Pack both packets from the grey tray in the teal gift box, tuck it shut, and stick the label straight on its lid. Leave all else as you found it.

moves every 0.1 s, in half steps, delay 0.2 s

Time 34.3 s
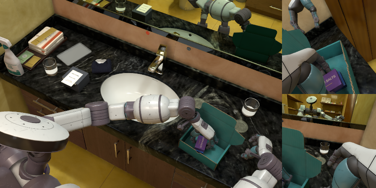C549 R629817440475589538561484577067t521514653i530601655m506602654e550793318 L581844463500600500407500537061t521483653i530402655m506401655e448811485

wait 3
R496500502
R492500506
R487500510 L500506500e498498505
R485500511 L500516500
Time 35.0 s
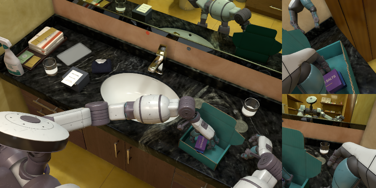C549 R628817440475589538561484577067t521514653i530601655m506602654e550793318 L581844463500600500407500537067t521485653i530399655m506398655e448811485

R484500509 L499524503
R486500508500498500500 L500524500
R484500509e500496496 L500522500
R485498511 L500520500
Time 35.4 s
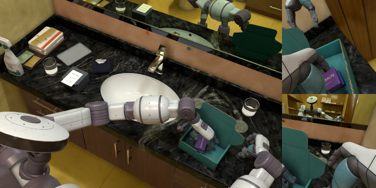C549 R625817442475589538561484577067t521514653i530601655m506602654e550794318 L581847463500600500407500537067t521485653i530399655m506398655e448812486

R486498508 L498522501
R485502506 Li500499500
R481506495 Lt500501500i500499500m500501500
R474504479
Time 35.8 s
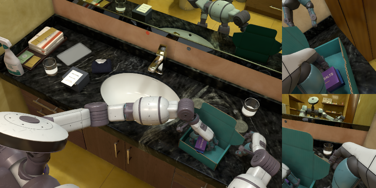C549 R622816443475589538561484578067t521514653i530601655m506602654e550794317 L581848463501600500407501537067t521485653i530399655m506398654e447812485

R464504465 Li501498500
R455506460
R448504474
R442500496 L499522503
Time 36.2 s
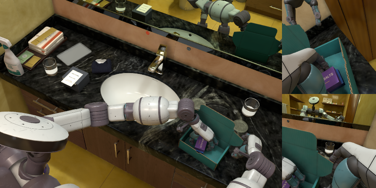C549 R616816440476589538561484578067t521514653i530603655m506602654e548795309 L581848463501600500407501537067t521486653i529399654m506398654e447812485

R443498520i501496500e497494482 Li500496500
R452496531 Lm500499501
R469496530i502496500 Lt501499501i499495501
Ri502496500 Li499494501
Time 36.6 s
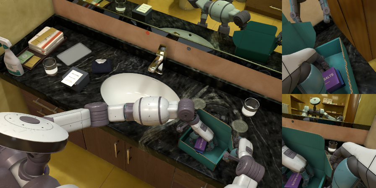C549 R605816437476589538561484577068t521514653i528604655m506602654e546795300 L581848463500600500407501538067t521487653i530401654m506399654e447813485

R498502510i502497500 Lt502498501
Ri502499500 Lt502498500
Lm499498500
Ri501501500
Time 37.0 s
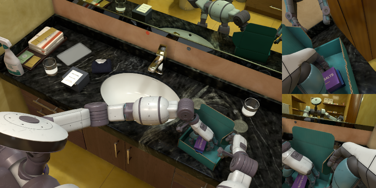C549 R600815440475589538561484578066t521514653i530599654m506602654e546794301 L581848463500600500407501538068t521487654i530399655m506399655e447812485

R506506493500500500500i500502500 Lm499497500
R510508476500502500500 Li500495500
R512510458500504500500i500502500 L503512501t502497500
R509510449 L500492500m500499501
